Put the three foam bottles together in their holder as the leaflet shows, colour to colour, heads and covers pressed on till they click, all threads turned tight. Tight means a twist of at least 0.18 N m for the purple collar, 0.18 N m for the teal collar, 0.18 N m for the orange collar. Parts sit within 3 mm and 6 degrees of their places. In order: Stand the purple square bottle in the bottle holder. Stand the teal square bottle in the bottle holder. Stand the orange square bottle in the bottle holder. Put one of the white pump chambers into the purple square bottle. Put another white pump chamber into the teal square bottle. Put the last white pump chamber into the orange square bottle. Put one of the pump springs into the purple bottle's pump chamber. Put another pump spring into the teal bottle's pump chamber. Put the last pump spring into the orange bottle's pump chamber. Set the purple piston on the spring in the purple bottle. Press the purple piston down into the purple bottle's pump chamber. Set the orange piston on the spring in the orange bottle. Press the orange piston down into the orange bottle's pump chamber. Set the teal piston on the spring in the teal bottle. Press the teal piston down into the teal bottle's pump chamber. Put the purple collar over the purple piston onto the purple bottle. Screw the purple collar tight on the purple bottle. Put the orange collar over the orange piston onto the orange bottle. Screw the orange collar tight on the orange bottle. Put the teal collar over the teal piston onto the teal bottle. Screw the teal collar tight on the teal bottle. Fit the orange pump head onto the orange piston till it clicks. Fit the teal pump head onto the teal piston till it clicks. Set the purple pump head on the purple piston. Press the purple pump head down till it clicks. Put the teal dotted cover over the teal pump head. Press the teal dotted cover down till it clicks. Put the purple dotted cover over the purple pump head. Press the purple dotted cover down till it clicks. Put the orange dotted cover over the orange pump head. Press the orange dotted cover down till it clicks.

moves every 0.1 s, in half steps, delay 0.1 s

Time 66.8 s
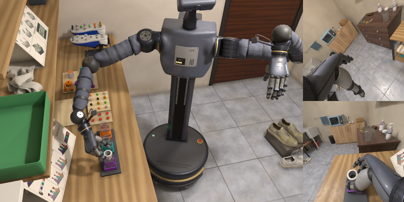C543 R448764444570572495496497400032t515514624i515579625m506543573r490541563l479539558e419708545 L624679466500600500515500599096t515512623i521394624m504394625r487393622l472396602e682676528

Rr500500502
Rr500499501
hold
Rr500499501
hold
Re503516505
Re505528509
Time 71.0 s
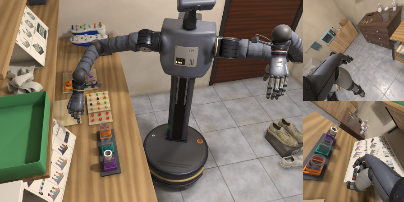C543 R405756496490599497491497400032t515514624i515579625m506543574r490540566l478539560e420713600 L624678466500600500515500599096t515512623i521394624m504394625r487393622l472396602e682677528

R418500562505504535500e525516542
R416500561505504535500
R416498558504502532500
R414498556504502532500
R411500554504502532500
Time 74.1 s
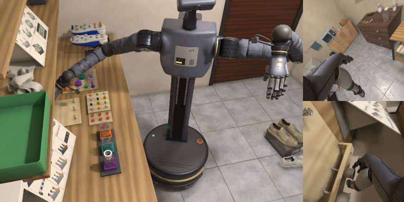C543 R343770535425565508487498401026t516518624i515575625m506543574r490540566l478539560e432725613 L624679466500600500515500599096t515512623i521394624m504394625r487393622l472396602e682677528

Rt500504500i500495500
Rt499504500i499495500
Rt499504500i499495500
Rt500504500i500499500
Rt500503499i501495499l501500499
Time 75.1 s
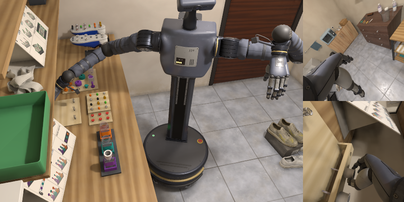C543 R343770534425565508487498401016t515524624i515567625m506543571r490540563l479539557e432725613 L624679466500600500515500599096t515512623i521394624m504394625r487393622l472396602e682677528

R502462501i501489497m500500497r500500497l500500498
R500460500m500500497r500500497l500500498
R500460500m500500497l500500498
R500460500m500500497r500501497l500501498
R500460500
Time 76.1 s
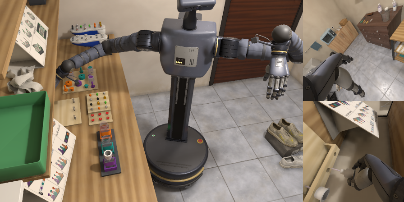C543 R347749532422562508489498401017t515524624i515567625m507545563r490542557l478541552e432722616 L624679466500600500515500599096t515512623i521394624m504394625r487393622l472396602e682677528

R582484441502494520500r500502499l500501499
R587486439502496517500
R583486437503498513500
R582486435
R582486435503500500500
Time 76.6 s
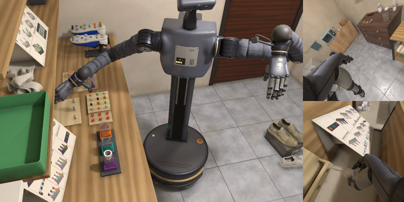C543 R369744515413549506492499400017t515524624i515567625m507545562r490543556l478542550e437733611 L624679466500600500515500599096t515512623i521394624m504394625r487393622l472396602e682676528

R582486435502502494500
R583486437502502491500
R583486437502502488500e469496433
R584488439502500488500
R587488442500500490500
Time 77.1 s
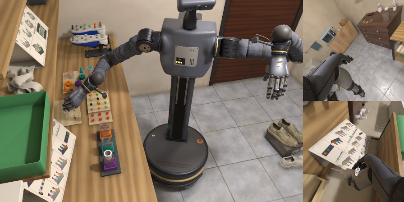C543 R392741497417554509491502400017t515524624i515567625m507545562r490543556l478542550e431736595 L624679466500600500515500599096t515512623i521394624m504394625r487393622l472396602e682676528

R590490445499498489500
R590490447498496490500
R592492449498496493500t501513497i502488497
R593494450498494493500
R594496453498494493500
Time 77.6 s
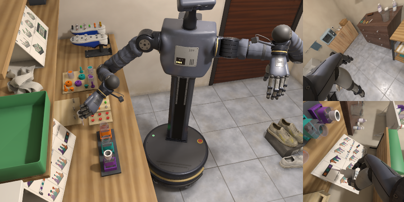C543 R415739484420560507493501400017t515524624i515567625m507545562r490543556l478542550e431739573 L624678466500600500515500599096t515512623i521394624m504394625r487393622l472396602e682676528

R592498454497494495500
R589502455497492497500
R583506459497492497500
R563512471
R538516482498496499500
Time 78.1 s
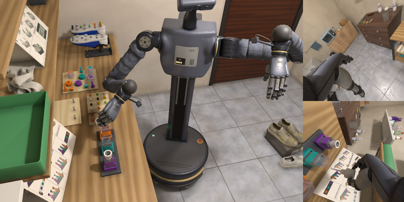C543 R441739470423564500499499400017t515524624i515567625m507545562r490543556l478542550e441746553 L624679466500600500515500599096t515512623i521394624m504394625r487393622l472396602e682676528

R516510493
R503504500
R499500502500500497500
R500500500
R500500500500500500500
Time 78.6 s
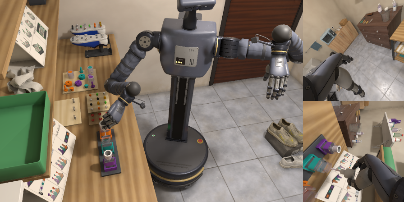C543 R445741468424565498501498400017t515524624i515567625m507545562r490543556l478542550e444748551 L624678466500600500515500599096t515512623i521394624m504394625r487393622l472396602e682676528

R500502500
R500516500
R500530497502500501500
R500542497
R501550498
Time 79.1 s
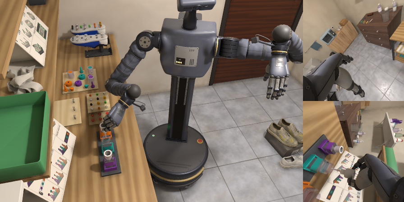C543 R445744468423564499500499400017t515524624i515567625m507545562r490543556l478542550e444749552 L624679466500600500515500599096t515512623i521394624m504394625r487393622l472396602e682676528

R500554500
R499552502
R499542502
R502530501
R501522498
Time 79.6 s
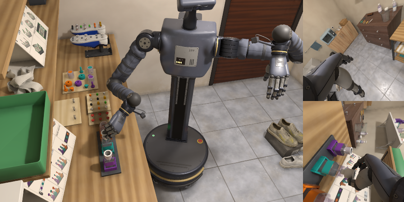C543 R445758468423564499500499400017t515524624i515567625m507545562r490543556l478542550e446752559 L624679466500600500515500599096t515512623i521394624m504394625r487393622l472396602e682676528

R500518500
R500510500
hold
hold
hold
R500506500
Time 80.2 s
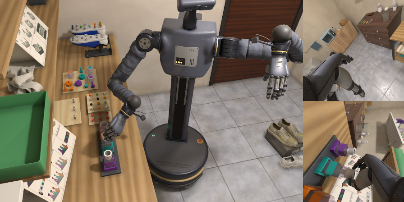C543 R445762468423564499501499400017t515524624i515567625m507545562r490543556l478542550e446752560 L624679466500600500515500599096t515512623i521394624m504394625r487393622l472396602e682676528

R500514500
R499518502
R499516502
R500508500
Rt502511498i502490498
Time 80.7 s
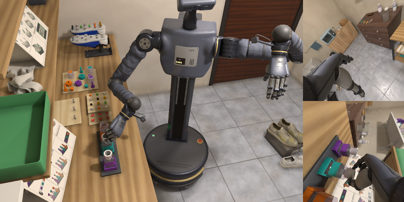C543 R445765468423564499501499400017t515524624i515567625m507545562r490543556l478542550e447753562 L624679466500600500515500599096t515512623i521394624m504394625r487393622l472396602e682676528

Rt502512498i501489498
R500502500t503513497i502487497
Rt502510498i502489497
Rt501503499i501496499
Rt500499500i500501500
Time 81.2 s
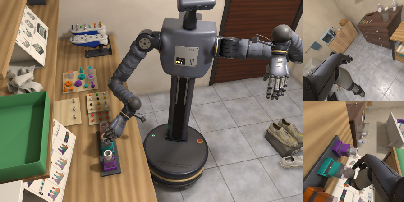C543 R445765468423564499501499400017t515524624i515567625m507545562r490543556l478542550e447753562 L624679466500600500515500599096t515512623i521394624m504394625r487393622l472396602e682676528

Rt500498500i500503500
Rt500497500i500504500
Rt500496500i500504500
Rt500491500i500510500m500499505r500498504l501498504
Rm500499506r500499503l501497504
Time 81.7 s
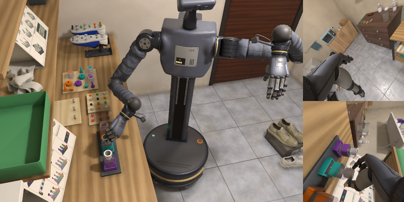C543 R445765468423564499501499400024t514520624i515573625m507545563r490543556l478542550e447753562 L624679466500600500515500599096t515512623i521394624m504394625r487393622l472396602e682676528

Rt500496500i500505500m500501507r500498507l500499504
Rm500500506r500499504l500499502
R500496500m500500505r500500504l500500502
R499480502m500499504r500500502
R495462503r500500502l501500502
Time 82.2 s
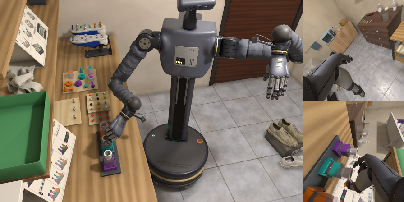C543 R445765468423564499501499400032t514514624i515579625m507544573r490541563l478539556e447753562 L624679466500600500515500599096t515512623i521394624m504394625r487393622l472396602e682676528

R474452515501500493500r500500502
R450452532503500487500r500500502l500500502e454468524
R429462548503498484500r500499501l500500502e441458552
R416476558503496484500r500499501
R412486560503496487500
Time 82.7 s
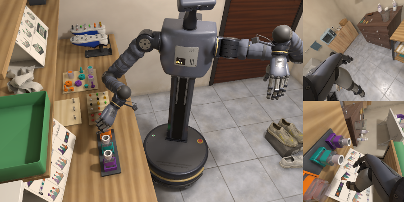C543 R433754476430571499502500400032t514514624i515579625m507543574r490541566l478539559e438747567 L624679466500600500515500599096t515512623i521394624m504394625r487393622l472396602e682676528

R410488558502498488500
R413490558501498493500
R413490558501498496500
R412490560
R411492561500500500500
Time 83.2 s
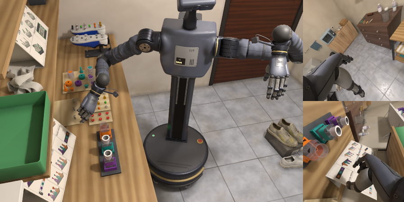C543 R409751492436577498505501400032t514514624i515579625m507543574r490540566l478539559e428733591 L624679466500600500515500599096t515512623i521394624m504394625r487393622l472396602e682676528

R412494562499500502500
R414496564497500503500
R415498565499500504500
R415500565499502504500
R417502566498502506500
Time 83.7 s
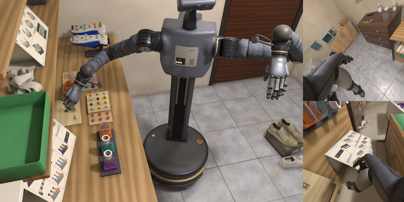C543 R385750510434575497505500400032t514514624i515579625m507543574r490540566l478539559e433730608 L624679466500600500515500599096t515512623i521394624m504394625r487393622l472396602e682676528

R418504567499502507500
R420506569499504507500
R421508570499504507500
R423510568499504507500
R423512568499504507500
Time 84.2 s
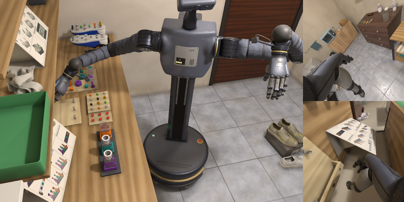C543 R363751529430571497503499400032t514514624i515579625m507543574r490540566l478539559e438728618 L624679466500600500515500599096t515512623i521394624m504394625r487393622l472396602e682676528

R423516571499504507500
R424520570498504509500
R430524566498504509500
R438530560499504507500
R454530543
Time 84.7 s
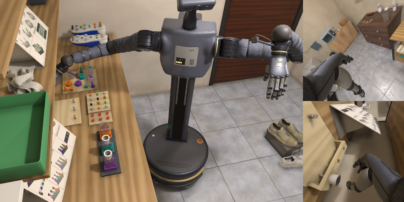C543 R344756546426567499500498400032t514514624i515579625m507543574r490540566l478539559e439725621 L624679466500600500515500599096t515512623i521394624m504394625r487393622l472396602e682676528

R475528524500502503500
R490518510
hold
hold
hold
hold
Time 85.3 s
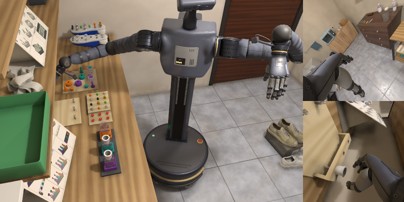C543 R337761553424565500498497400032t514514624i515579625m507543574r490540566l478539559e439726620 L624679466500600500515500599096t515512623i521394624m504394625r487393622l472396602e682676528

R503512500
R506524499502500501500
R503530500
R500532500
R500528500
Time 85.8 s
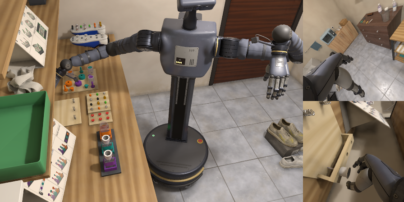C543 R338766553424565500498498400032t514514624i515579625m507543574r490540566l478539559e439728619 L624679466500600500515500599096t515512623i521394624m504394625r487393622l472396602e682676528

R501522498
hold
R500502500
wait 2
Rt501504500i500496500
Rt501505500i500495500
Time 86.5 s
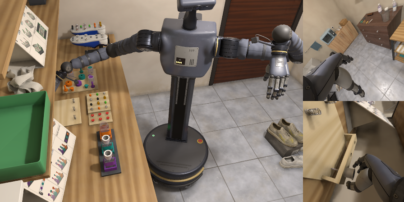C543 R338770553424565500498498400032t514514624i515579625m507543574r490540566l478539559e440730618 L624679466500600500515500599096t515512623i521394624m504394625r487393622l472396602e682676528

Ri500495500
Rt500504500i500495500
Rt500504500i500495500
Ri500495500
Rt500503500i500495500
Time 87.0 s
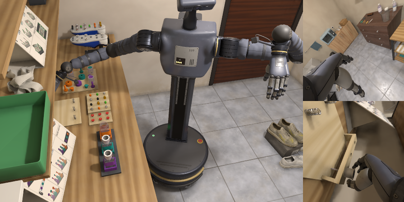C543 R338770553424565500498498400022t515520624i515572625m507543574r490540566l478539559e440730618 L624679466500600500515500599096t515512623i521394624m504394625r487393622l472396602e682676528

Rt500503500i500495500
Rt500504500i500499500
Rt500502500i501496499
Rt500507499i501491498m500500498r500500498l501500499
Rt501511497i502486496m500500497r500500497l501500497
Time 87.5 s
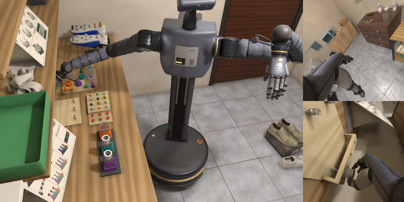C543 R338770553424565500498498400018t515523624i515569626m507543574r490540566l478539559e440730618 L624679466500600500515500599096t515512623i521394624m504394625r487393622l472396602e682676528

R502498501t501512497m500500497
R502484501t501513497i502486496m500500497r500500497
R500470500t500511498i501489497m500500497r500500497l500500498
R500462500t499506499i500493499m500500497l500500498
R502460501m500500497r500500497l500501498
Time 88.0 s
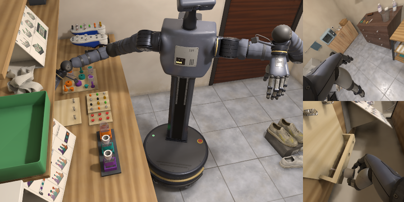C543 R338767553424565500498498400016t516524624i516567625m507544570r490540562l479539556e440729619 L624679466500600500515500599096t515512623i521394624m504394625r487393622l472396602e682676528

R500460500t500506499m500500497l500501498
R500460500r500501498
R500458500
R503462500502498501500
R512466492502496504500m500501499r500501499
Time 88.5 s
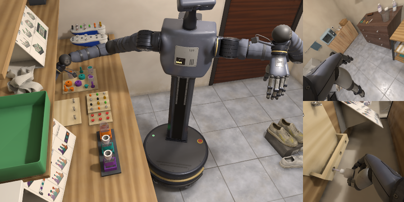C543 R338756553424565500498498400017t515523624i515567626m507544566r490541559l478540553e438725621 L624679466500600500515500599096t515512623i521394624m504394625r487393622l472396602e682676528

R524470481501492508500
R546478466499482514500
R566484451498474519500e535534511
R577490442498472522500t501507499e538546501
R579496436496470520500t501509499i501491498r499501499l500501499e532534503
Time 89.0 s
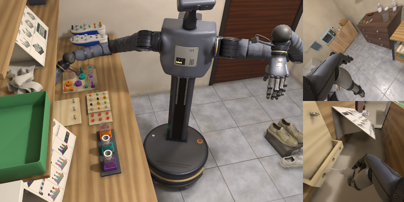C543 R348748545418556490511499401018t515523624i515567626m507545565r490542558l478540553e443727624 L624679466500600500515500599096t515512623i521394624m504394625r487393622l472396602e682676528

R579498433497468516500t501510498i502489497m500500499e520518504
R577498432498468512500t501512498i502488497m500500498r500501498l500501499e509508502
R574498429498470506500t501513497i502487496
R573498428500470500500t501512497i502488497l500500499
R573494428504470495500t501510498i501490498
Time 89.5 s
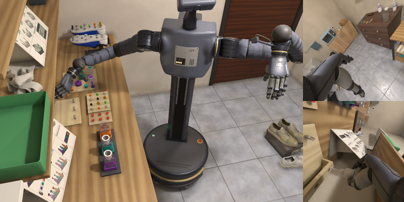C543 R369747525418544465539500408017t515524624i515567625m507545563r490543556l478542552e448733624 L624679466500600500515500599096t515512623i521394624m504394625r487393622l472396602e682677528

R573494431506468492500t501508498i501492498
R576490436509466489500t501506499i501493499
R581486443510466488500i501492498m500500501r500500501l501500501
R586484452509466489500t500506499i501493499
R590480460508464491500
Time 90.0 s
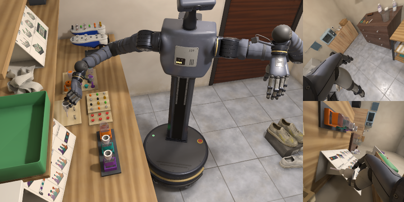C543 R391745506435553446565501424018t516523624i515567626m507545563r490543556l478541551e439728619 L624678466500600500515500599096t515512623i521394624m504394625r487393622l472396602e682677528

R592476467508464491500t500507498i501493498m500500501e473476483
R593476473506464492500t500507499e473476483
R595478480505462494500
R595482482505462494500t500508499i501492498
R592488486505464494500t501510498i501491498m500500499
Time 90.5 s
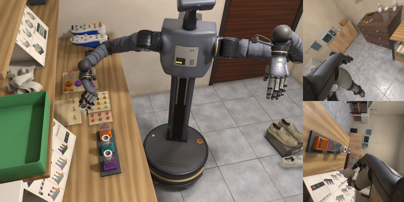C543 R417739497461561431587500450018t515523624i515567625m507545565r490543557l479541552e432722615 L624679466500600500515500599096t515512623i521394624m504394625r487393622l472396602e682677528

R585496488504468495500t501511498i501489498r499500499l500500499e481486479
R562510491503476497500t501510498i501491498
R534520497501486498500t500508498i501492498
R514516499t500506499i501493499
Rr500500501l500500501
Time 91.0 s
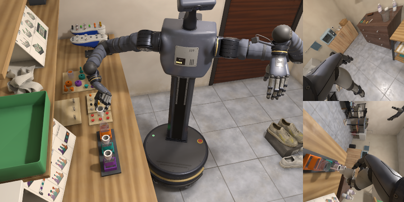C543 R437740493481564426596499474017t515524624i515567625m507545564r490542556l478541551e428720610 L624679466500600500515500599096t515512623i521394624m504394625r487393622l472396602e682677528

Rm500500501
Ri501493498
R500500500
R502510501497500500500
R502522501493500502500
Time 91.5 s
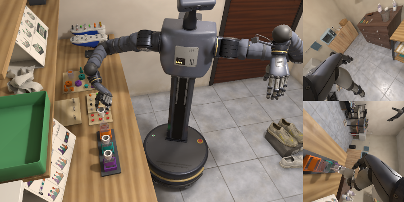C543 R438741493481564426597498474018t515523624i515567625m507544564r490542557l478542552e428721610 L624679466500600500515500599096t515512623i521394624m504394625r487393622l472396602e682677528

R502538501
R500550500
R500556500e510512503
R500554500e509512502
R500544503e509512502
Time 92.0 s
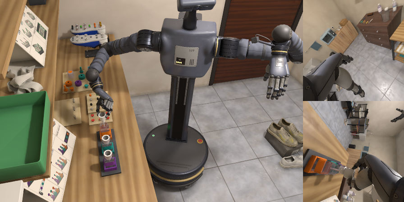C543 R438752493480562424597499474018t515523624i515567625m507544564r490542557l478542552e432725612 L624678466500600500515500599096t515512623i521394624m504394625r487393622l472396602e682676528

R499532502e507512501
R500524500e504508498
R500520500e504506498
Re503502500
R500502500
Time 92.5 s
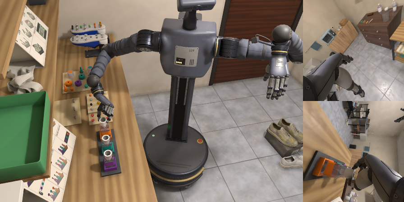C543 R438760493481562424597499474018t515523624i515567625m507544564r490542557l478542552e434728612 L624679466500600500515500599096t515512623i521394624m504394625r487393622l472396602e682676528

hold
hold
R500508500
R500516500
R500516500
R500514500
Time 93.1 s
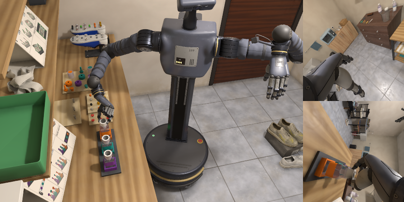C543 R438763493481562424597499474018t515523624i515567625m507544564r490542557l478542552e434729612 L624679466500600500515500599096t515512623i521394624m504394625r487393622l472396602e682676528

hold
hold
hold
Rt501504499i501497499
Rt499500500i500499500
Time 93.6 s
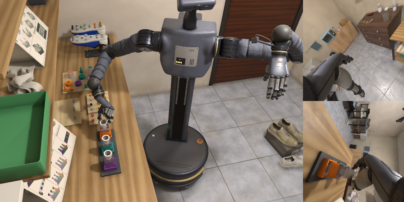C543 R438765493480562424597499474018t515523624i515567625m507544564r490542557l478542552e435729612 L624679466500600500515500599096t515512623i521394624m504394625r487393622l472396602e682676528

Rt500498500i500501500
Rt500497500i500503500
Rt500496500i500504500
Rt500493500i500509500m500499502r500500502l500500501
Rt501495500i500509500m500499505r500500503l501499504
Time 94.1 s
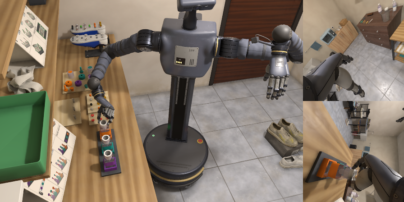C543 R438765493481562424597499474024t514519624i515571625m507544565r490542557l478542552e435729612 L624679466500600500515500599096t515512623i521394624m504394625r487393622l472396602e682676528

Rt501497500m500499507r500500504l500499503
Rm499500506r500498506l501498505
Rm499500504r500498504
R500490500m500500503r500498503l501499503
R499474502m500500502r500500502
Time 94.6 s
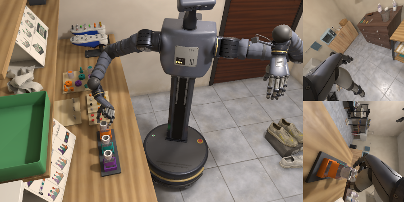C543 R438764493481562424597499474031t515515624i515579625m506543573r490540564l478539558e435729612 L624679466500600500515500599096t515512623i521394624m504394625r487393622l472396602e682676528

R500464510504502498500
R501466521511504496500r500500501
R498480534521508494500l500500501
R489500545526512490500e491464521
R479514547530514489500e499480517
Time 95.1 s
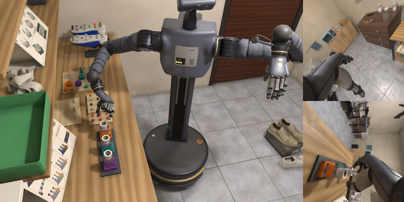C543 R437758500480570432595498470031t515515624i515579625m506543574r490540566l478539559e433724614 L624679466500600500515500599096t515512623i521394624m504394625r487393622l472396602e682676528

R467520546531514487500e507500511
R457520542530516486500e502498504
R448520540530516486500e494492501
R440518538530514486500e493502489
R431518536528514485500e488500483
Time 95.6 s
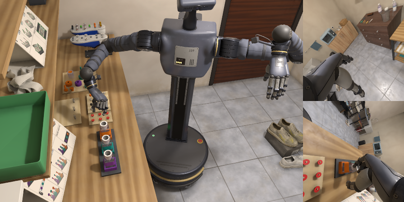C543 R428763512482587455590496457031t515515624i515579625m506543574r490540566l478539560e433721617 L624679466500600500515500599096t515512623i521394624m504394625r487393622l472396602e682677528

R422518534528514482500e478484477
R414514532528514482500e469474469
R406514529527514483500e462468461
R403516523524514484500e460466451
R405520520521512484500e460464441
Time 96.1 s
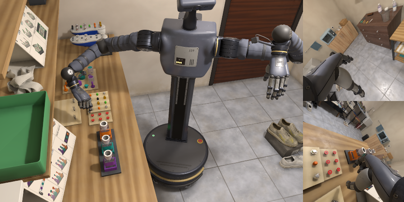C543 R404769523495598483582494443031t515515624i515579625m506543574r490540566l478539560e426717609 L624679466500600500515500599096t515512623i521394624m504394625r487393622l472396602e682677528

R411528517519510487500
R430534512515508491500
R458534507508506496500
R482526503
R496512502
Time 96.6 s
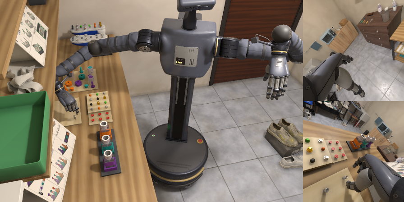C543 R386777527505600496577494436031t515515624i515579625m506543574r490540566l478539560e418710594 L624679466500600500515500599096t515512623i521394624m504394625r487393622l472396602e682676528

hold
hold
hold
R500512500501500498500t500508500i500492500
R497522500t500512500i500488500
